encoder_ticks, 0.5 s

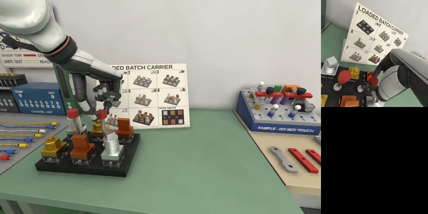R joints 23 -10 115 -7 43 -17, 552 -173 983, 2 0 -100, 94 -33 2, 11, tips 19 44 176, 22 90 178, 9 62 94, -14 58 83, -30 58 75. Torso joints 361. Base. Camera 160 -420 1180, 91 13 -40, 14 -99 -1
2309,1932,3354,1967,2542,1856,11,19,44,176,22,90,178,9,62,94,-14,58,83,-30,58,75,361,0,0,2048

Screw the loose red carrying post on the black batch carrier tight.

2256,1928,3358,1769,2558,2152,0,26,71,167,26,65,169,9,63,90,-15,60,80,-31,59,72,361,0,0,2048
